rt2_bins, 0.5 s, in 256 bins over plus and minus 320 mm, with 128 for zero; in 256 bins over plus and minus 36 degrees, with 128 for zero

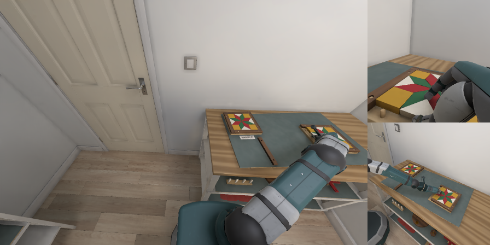R 579 -680 46, 64 -20 -74, 2 -96 28, 18, tips 15 23 124, 15 69 126, 6 43 71. Base. Camera 21 177 680, 71 4 -71, 6 -100 0

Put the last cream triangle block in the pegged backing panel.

0 128 128 128 128 128 128 182 128 125 128 128 133 128 128 128 129 128 128 128
